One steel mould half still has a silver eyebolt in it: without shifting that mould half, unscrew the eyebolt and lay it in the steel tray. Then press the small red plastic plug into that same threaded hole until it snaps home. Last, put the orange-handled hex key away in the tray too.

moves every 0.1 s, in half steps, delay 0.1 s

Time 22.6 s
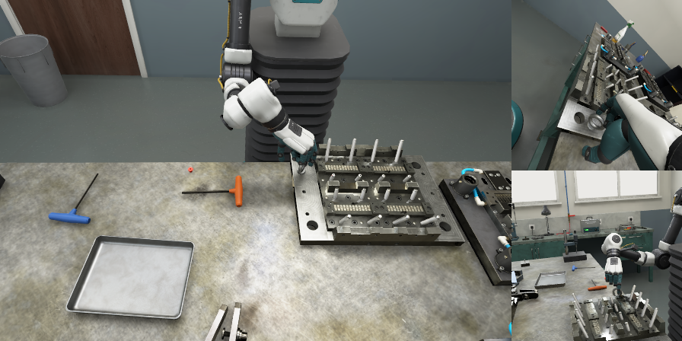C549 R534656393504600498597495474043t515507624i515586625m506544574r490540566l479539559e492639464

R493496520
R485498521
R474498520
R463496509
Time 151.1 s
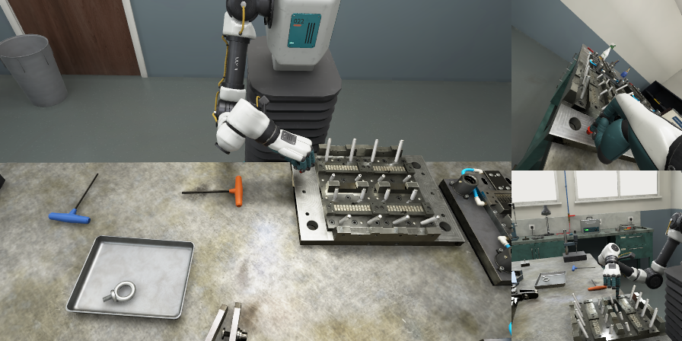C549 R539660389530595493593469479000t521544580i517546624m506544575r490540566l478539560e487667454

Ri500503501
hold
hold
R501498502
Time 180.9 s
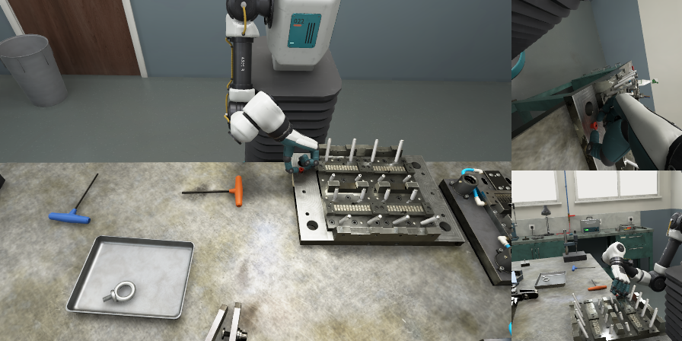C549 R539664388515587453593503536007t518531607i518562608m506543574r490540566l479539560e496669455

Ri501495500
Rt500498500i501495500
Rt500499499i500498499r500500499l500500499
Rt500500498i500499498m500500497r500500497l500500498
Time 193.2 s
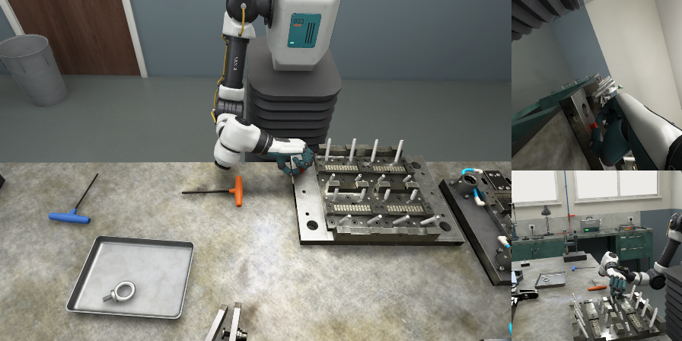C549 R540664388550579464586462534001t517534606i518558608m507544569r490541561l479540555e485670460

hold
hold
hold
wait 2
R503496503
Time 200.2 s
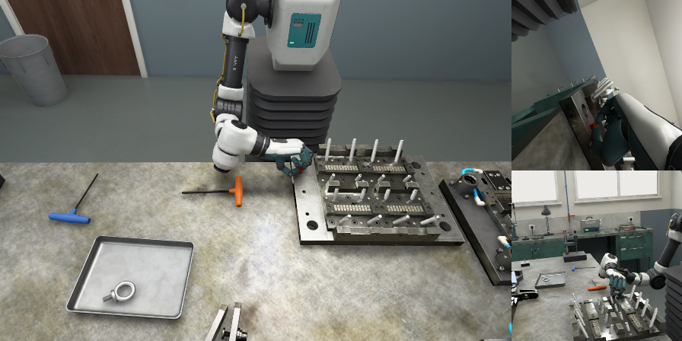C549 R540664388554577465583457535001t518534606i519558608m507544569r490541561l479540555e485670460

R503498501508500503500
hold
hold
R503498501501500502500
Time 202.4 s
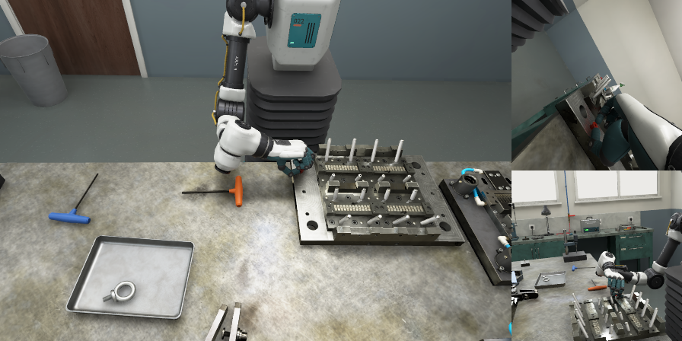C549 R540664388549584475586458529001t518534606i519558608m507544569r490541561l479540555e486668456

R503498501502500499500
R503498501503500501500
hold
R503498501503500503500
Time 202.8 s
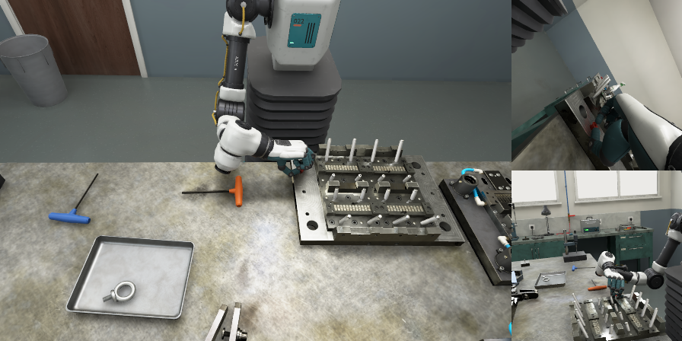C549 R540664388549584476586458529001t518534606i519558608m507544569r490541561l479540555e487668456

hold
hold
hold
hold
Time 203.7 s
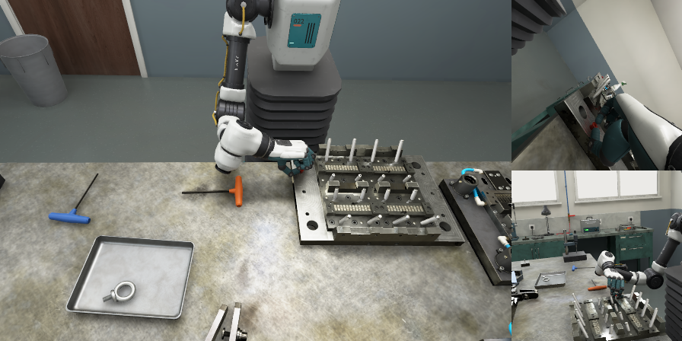C549 R540664388548585477587459528001t518534606i519557608m507544569r490541561l479540555e487668455

hold
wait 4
R503496503
hold
hold
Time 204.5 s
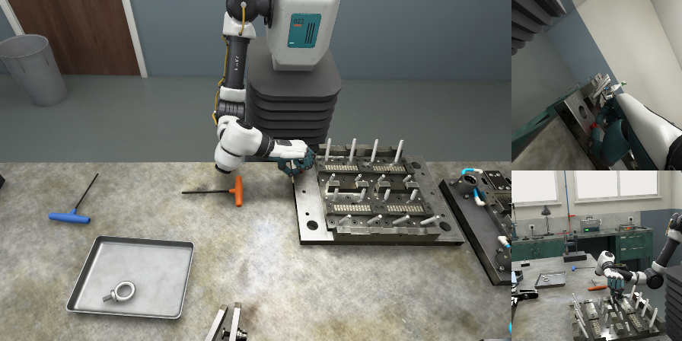C549 R540664388548585477587459528001t518534606i519557608m507544569r490541561l479540555e487668455

R503498501
hold
hold
hold
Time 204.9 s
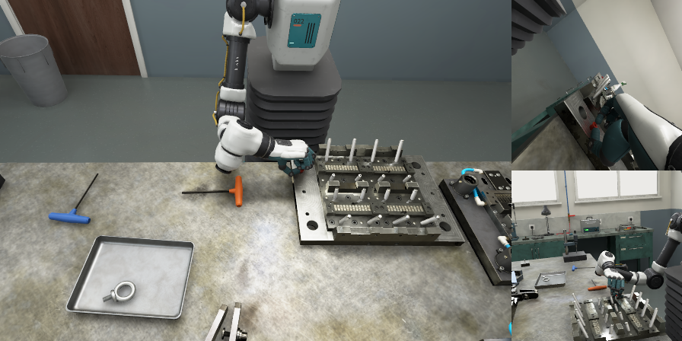C549 R540664388548585477587459528001t518534606i519557608m507544569r490541561l479540555e487668455

R501498502501500497500
hold
R500498500503500497500
hold
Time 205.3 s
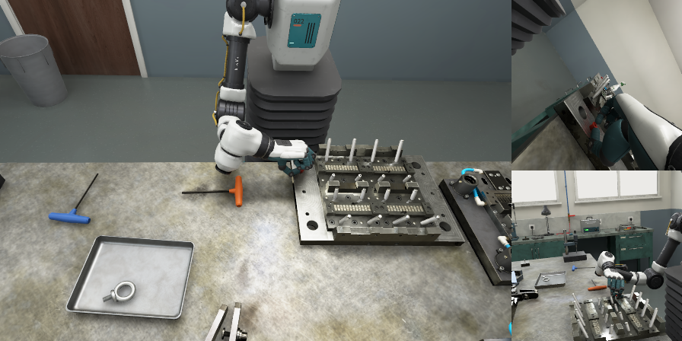C549 R540664388549584478586458528001t518534606i519557608m507544569r490541561l479540555e487668455

hold
R503498501502500499500
hold
hold
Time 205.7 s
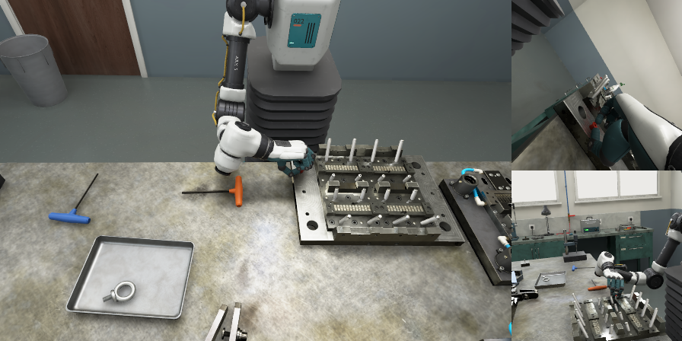C549 R540664388549584479586457527001t518534606i519557608m507544569r490541561l479540555e487668455

hold
R501498502
hold
hold
hold
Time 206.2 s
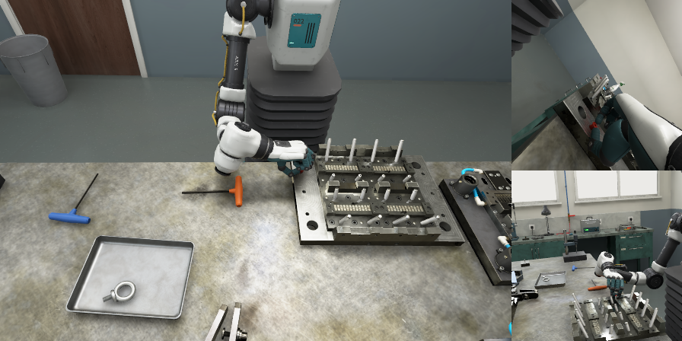C549 R540664388549584479586456527001t518534606i519557608m507544569r490541561l479540555e487668455

hold
hold
hold
R501500502
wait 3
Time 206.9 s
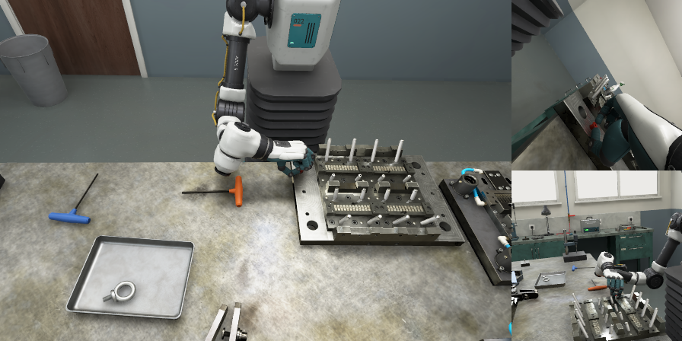C549 R540664388550584479586456527001t518534605i519557608m507544569r490541561l479540555e487668455

hold
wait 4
R503500501
hold
hold
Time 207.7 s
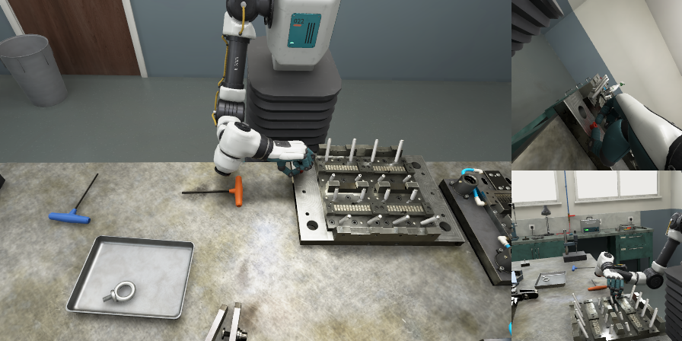C549 R540664388549584479586456527001t518535605i519558608m507544569r490541561l479540555e487668455

hold
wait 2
R504500500
hold
hold
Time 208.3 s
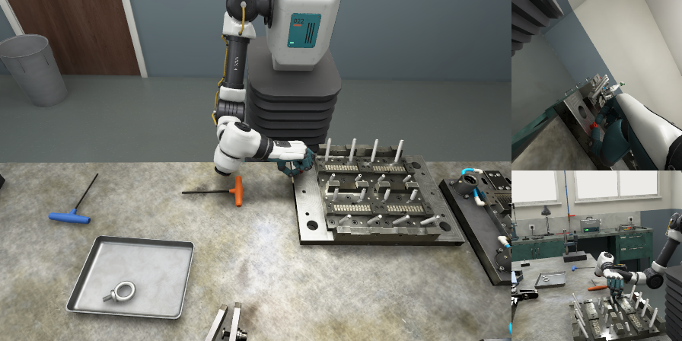C549 R540664388549584479586456527001t518535605i519557608m507544569r490541561l479540555e487668455

hold
hold
R504498500
hold
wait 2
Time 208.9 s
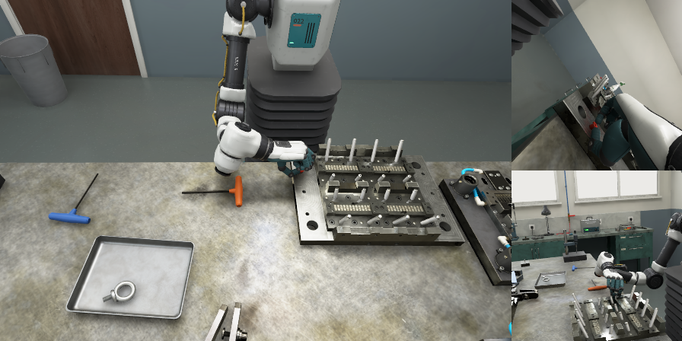C549 R540664388549584479586456527001t518535605i519557608m507544569r490541561l479540555e487668455

hold
hold
hold
hold
hold
hold
R503500501
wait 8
R504502500502500499500
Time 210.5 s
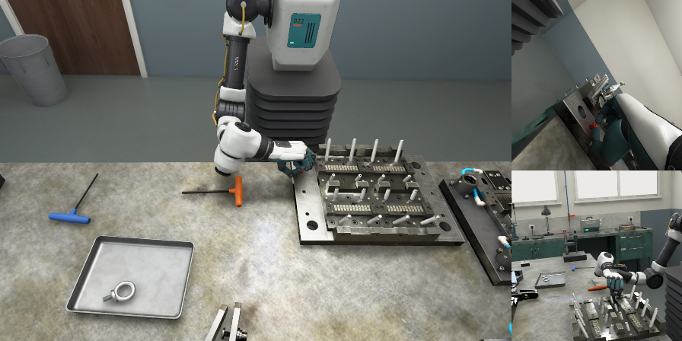C549 R540664388549584479586456527001t518535605i519557608m507544569r490541561l479540555e487668455

hold
hold
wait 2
R505502502498500501500
R503500503497500503500
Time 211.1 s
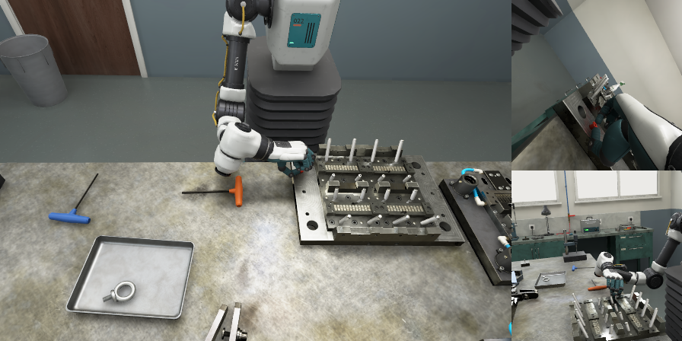C549 R540664388549585480586456526001t518535605i519557608m507544569r490541561l479540555e487668454

R503500503496500506500
R503500501496500506500
R503498501
hold
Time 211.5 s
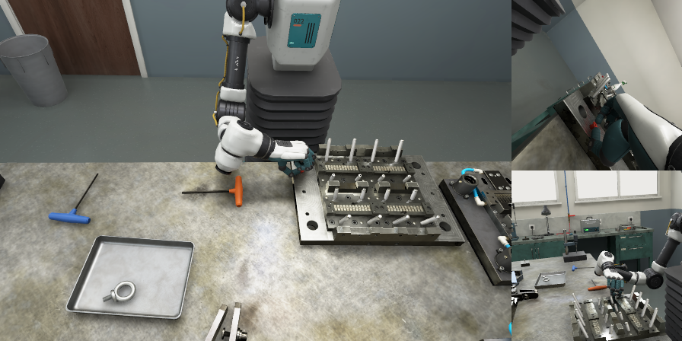C549 R540664388547586478587460527001t518535605i519557608m507544569r490541561l479540555e487668455

hold
R503498501497500499500
R501498502495500498500
R502498504493500499500
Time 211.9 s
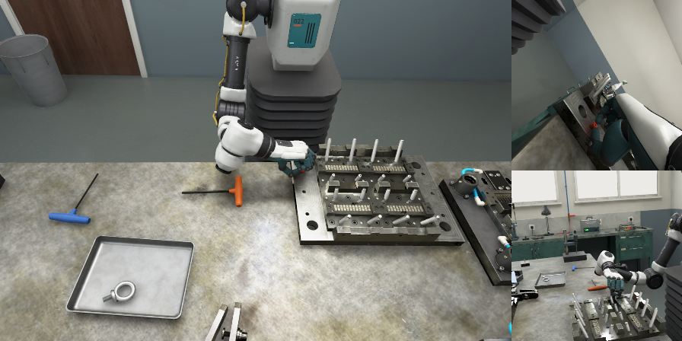C549 R540664388546586477587460528001t518534605i519557608m507544569r490541561l479540555e487668455

R502498504493500499500
hold
hold
hold
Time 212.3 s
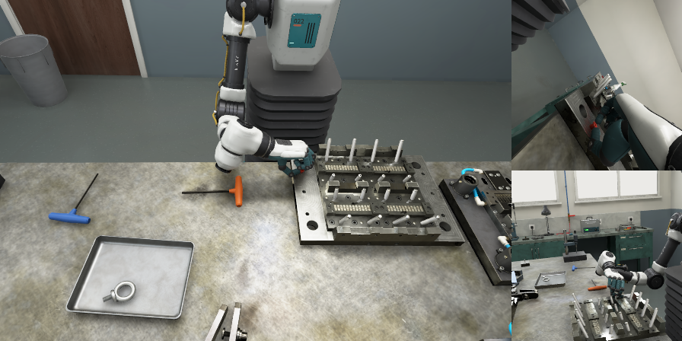C549 R540664388547584474587460529001t518534605i519557608m507544569r490541561l479540555e487668456

R501498502497500499500
R501498502495500498500
R501498502492500497500
R501498502492500497500
hold
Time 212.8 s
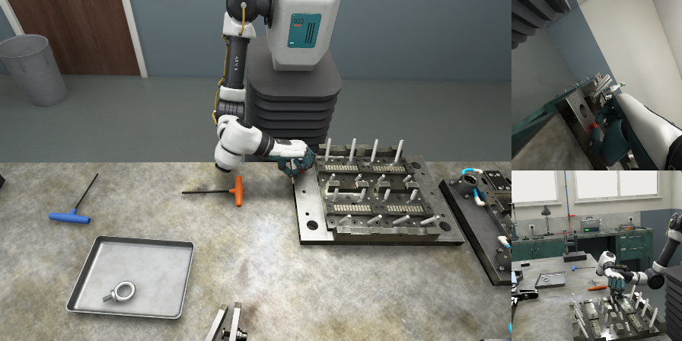C549 R540664388548583472587460530001t518534605i519557608m507544569r490541561l479540555e486669457

hold
hold
R501500502498500501500
R502500504496500502500
R502500504494500502500
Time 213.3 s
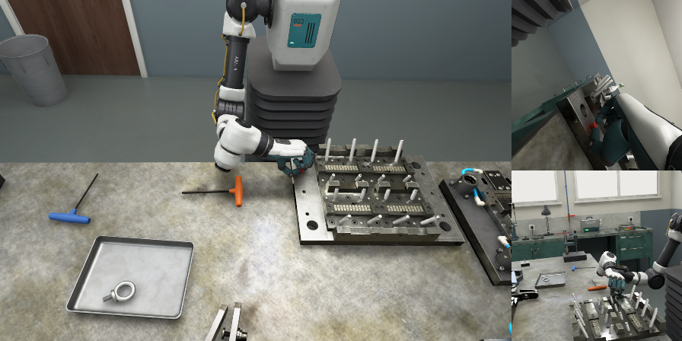C549 R540664388549582470586460531001t518534605i519558608m507544569r490541561l479540555e486669457

R502500504494500502500
hold
hold
hold
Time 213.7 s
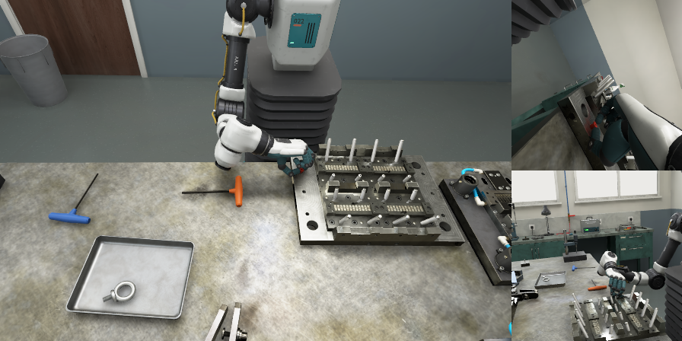C549 R540664388548581467587462532001t518534605i519558608m507544569r490541561l479540555e486669458

hold
R500500500
hold
hold
R501498502
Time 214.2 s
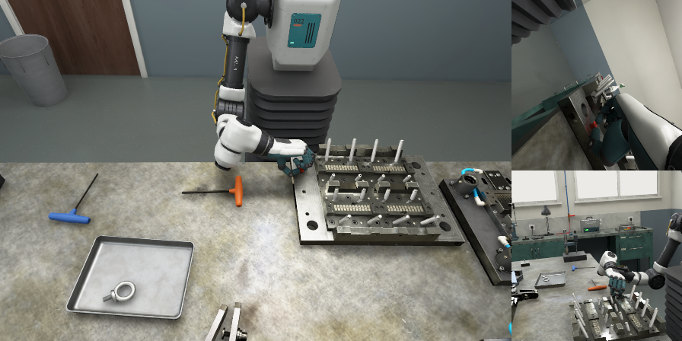C549 R540664388548581467587462532001t518534605i519558608m507544569r490541561l479540555e486669458

hold
hold
hold
R502498504498500496500
hold
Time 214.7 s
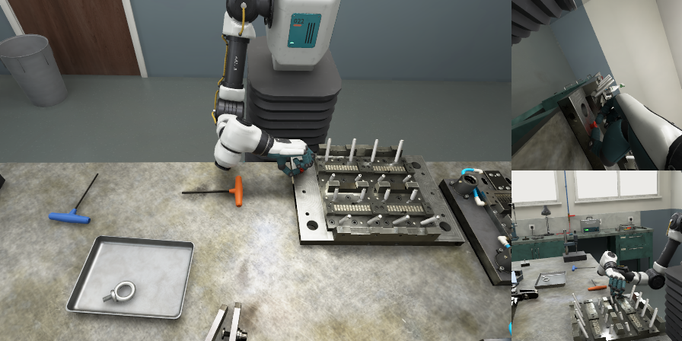C549 R540664388548581467587462532001t518534605i519558608m507544569r490541561l479540555e486669458

R503498503498500494500
hold
hold
hold
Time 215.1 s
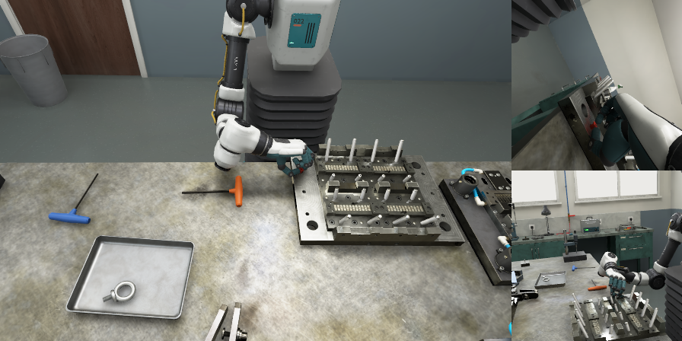C549 R540664388550580466586460533001t518534605i519557608m507544569r490541561l479540555e486670459

hold
R503496503
hold
hold
hold
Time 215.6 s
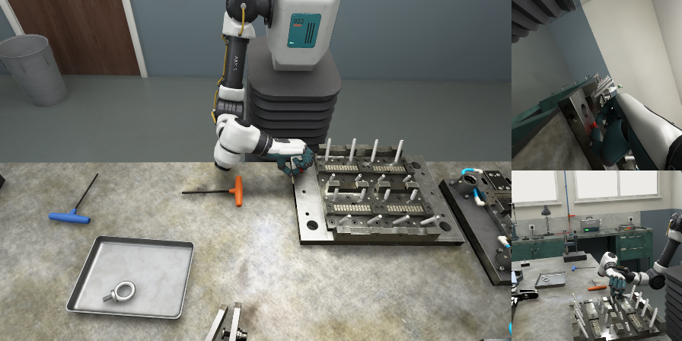C549 R540664388550580466586460533001t518534606i519557608m507544569r490541561l479540555e486670459

hold
hold
R503496501
hold
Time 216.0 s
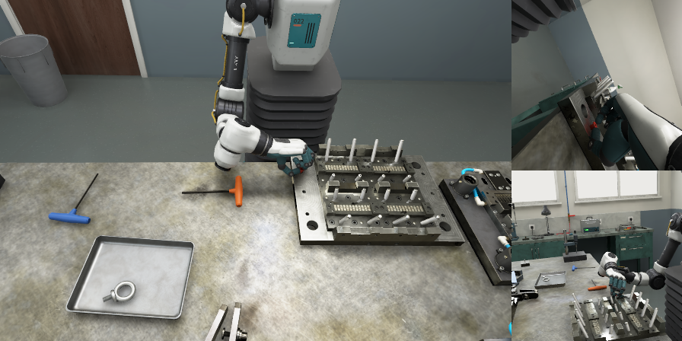C549 R540664388550580466585460533001t518534606i519557608m507544569r490541561l479540555e486670459

hold
R503498501
hold
hold
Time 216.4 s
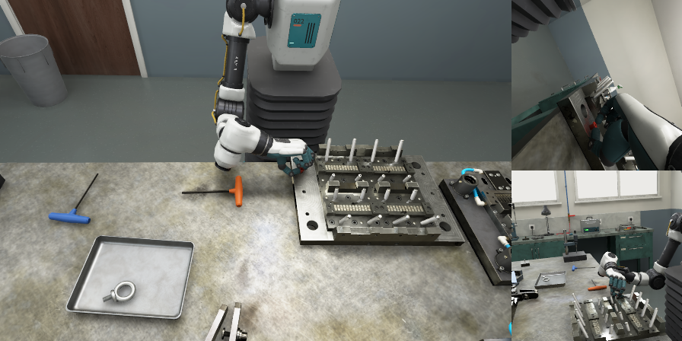C549 R540664388550580466585460533001t518534606i519557608m507544569r490541561l479540555e486670459

R503498501
hold
hold
hold
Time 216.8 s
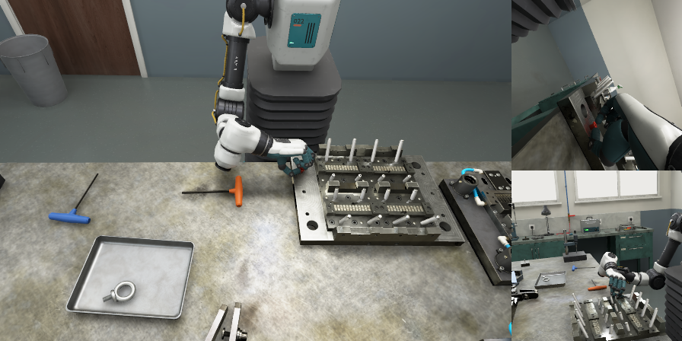C549 R540664388550580466585460533001t518534606i519557608m507544569r490541561l479540555e486670459

hold
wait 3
R503498501499500503500
R503498503498500505500
hold
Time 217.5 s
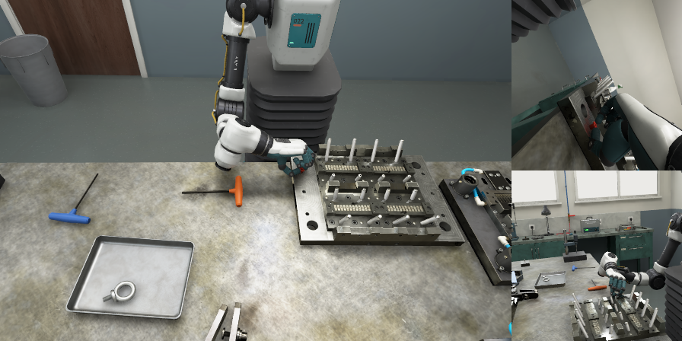C549 R540664388550580466586461533001t518534606i519557608m507544569r490541561l479540555e486670459

hold
R503498501
hold
hold
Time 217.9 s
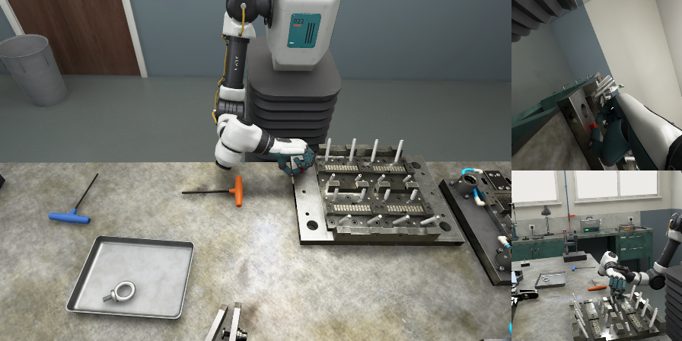C549 R541664388549580466586462533001t518534606i519557608m507544569r490541561l479540555e486670459

hold
R501500502
hold
hold
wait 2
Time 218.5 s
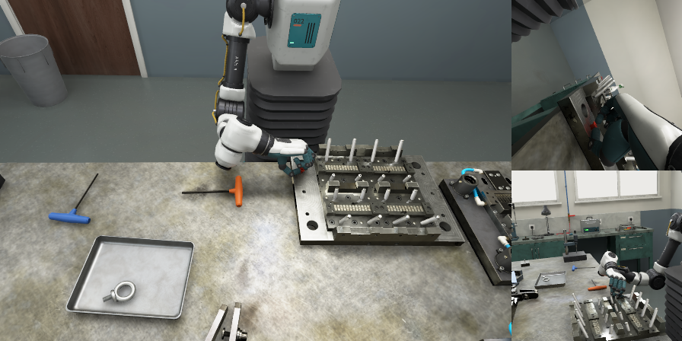C549 R540664388549580466586462533001t518534606i519557608m507544569r490541561l479540555e486670459

hold
hold
hold
hold
R501498502
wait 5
R500498500
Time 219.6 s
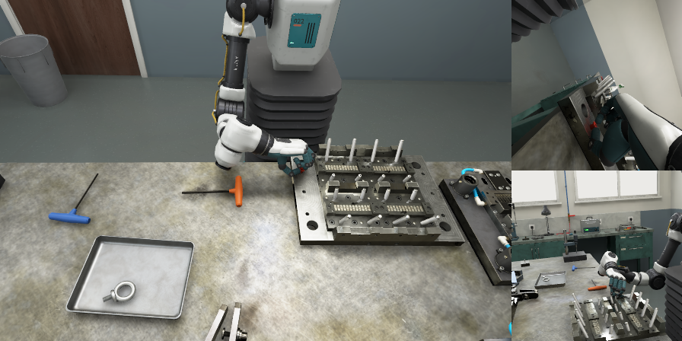C549 R540664388549580466586462533001t518534606i519557608m507544569r490541561l479540555e486670459

hold
hold
hold
hold
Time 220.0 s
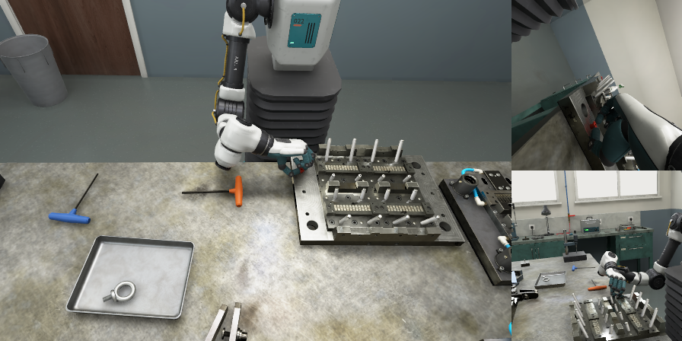C549 R540664388549580466586462533001t518534606i519558608m507544569r490541561l479540555e486669459

hold
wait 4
R501500502
hold
hold
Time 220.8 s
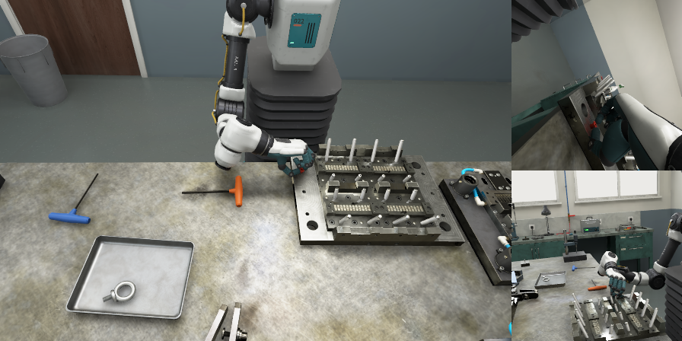C549 R540664388549580466586462533001t518534606i519558608m507544569r490541561l479540555e486669459

hold
hold
R499498503
hold
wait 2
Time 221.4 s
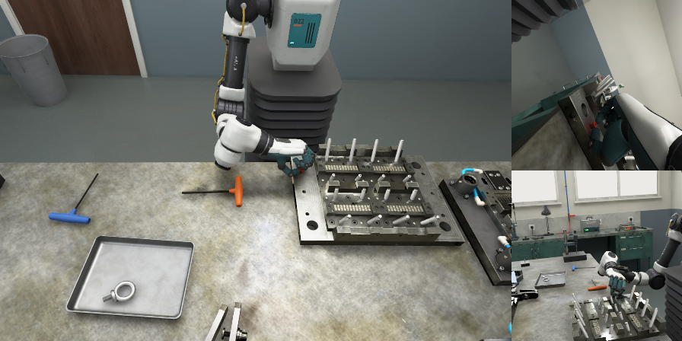C549 R540664388549580466586462533002t518534606i519558608m507544569r490541561l479540555e486669459

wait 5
Ri500498499
Ri500499500
Rt500498500i500502500
Rt500495500i500504500
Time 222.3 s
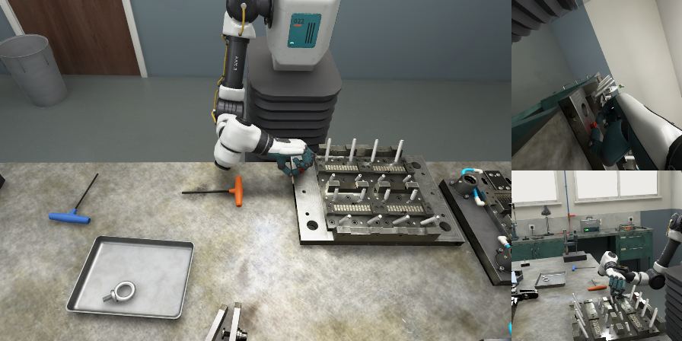C549 R540664388549580466586462533002t518534606i518558608m507544569r490541561l479540555e486670459

Ri500504499
hold
Ri500502500
Rt501497501
R503498501
Rt501497502
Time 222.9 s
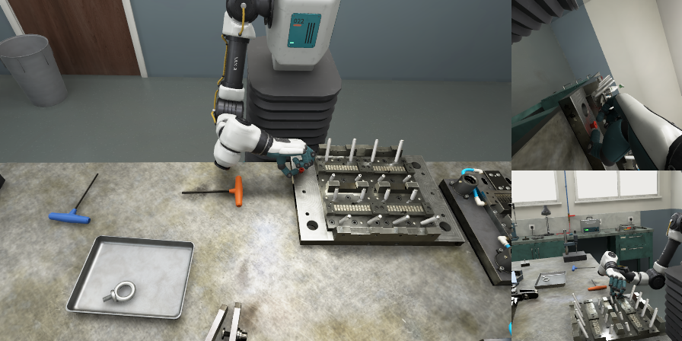C549 R540664388548580466586462533008t518530605i518563608m507544569r490541561l479540555e485669459

R503496501
R503494501
hold
hold
hold
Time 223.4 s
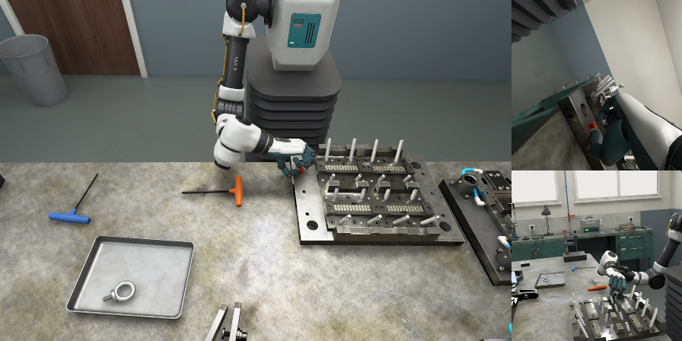C549 R540663388548580466586462533010t519529606i518563608m507544569r490541561l479540555e486669458

R503486503
R503476503
R502468504500502500500t500501500m500500501r500500501l500500501
R501472502503504503500t499502500i499501500m500500503r500500502l500500502
R501478502510512504500m500500504
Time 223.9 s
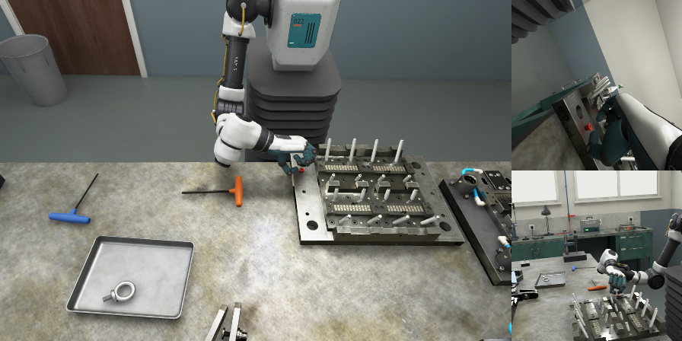C549 R540660388548580466586462533010t519528607i518563608m507544569r490541561l479540555e486669457

R501484502516520508500m500500504r500500502l500500502
R502488504521526509500r500500502
R500488504524528512500m500500502
R500488504524530512500r500500502l500499501
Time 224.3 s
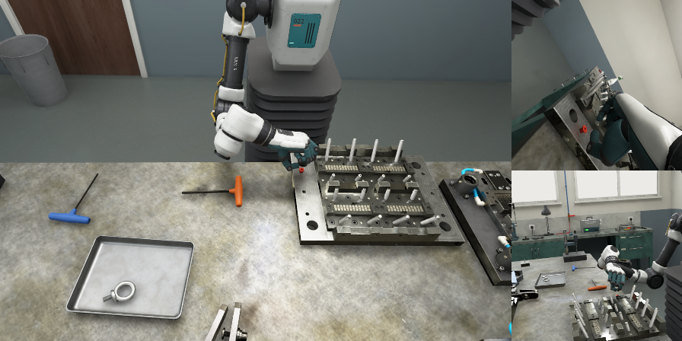C549 R539658388541585468591463520009t518530607i518564608m507543573r490541563l478540558e486668456

R500488504525530513500
R502490504525530513500r500499501
R501488502524530512500r500499501l501500501
R501488502524530512500l501500501
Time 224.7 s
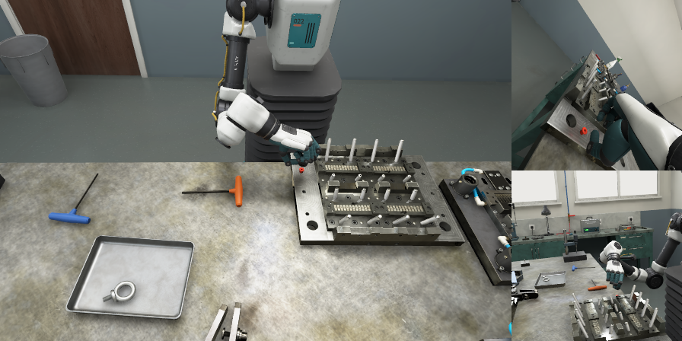C549 R539656389529593476595469496009t518530607i518564608m507543574r490541565l478539559e487668455

R499490503524530512500
R500490504524528512500
R499490503522526510500
R501490502516520508500
